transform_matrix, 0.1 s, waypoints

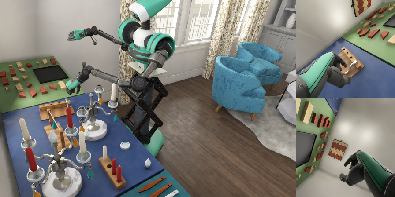R 399 -541 347, 54 -77 -33, 82 57 1, 15, tips 15 26 124, 15 68 126, 6 44 74, -10 40 66, -21 39 59. L 563 -14 143, -9 -22 -97, -95 32 2, 18, tips 15 -23 124, 15 -70 126, 6 -43 74, -10 -40 66, -21 -39 60. Base. Camera 903 1231 891, -53 -67 -52, -81 57 9
right matrix: -0.183 0.819 0.544 0.399 0.273 0.574 -0.772 -0.541 -0.945 0.007 -0.328 0.347; gripper: 0.015; thumb: 0.015 0.026 0.124; index: 0.015 0.068 0.126; middle: 0.006 0.044 0.074; ring: -0.010 0.040 0.066; little: -0.021 0.039 0.059
left matrix: -0.310 -0.946 -0.095 0.563 -0.921 0.324 -0.215 -0.014 0.234 0.021 -0.972 0.143; gripper: 0.018; thumb: 0.015 -0.023 0.124; index: 0.015 -0.070 0.126; middle: 0.006 -0.043 0.074; ring: -0.010 -0.040 0.066; little: -0.021 -0.039 0.060
base: 0.000 0.000 0.000

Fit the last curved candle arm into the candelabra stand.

right matrix: -0.183 0.819 0.544 0.399 0.272 0.574 -0.772 -0.540 -0.945 0.007 -0.328 0.347; middle: 0.006 0.044 0.073; ring: -0.010 0.041 0.065; little: -0.022 0.039 0.060
left matrix: -0.147 -0.988 -0.055 0.596 -0.921 0.157 -0.357 -0.051 0.362 -0.002 -0.932 0.101; gripper: 0.019; thumb: 0.015 -0.024 0.124; index: 0.015 -0.071 0.126; little: -0.021 -0.039 0.059
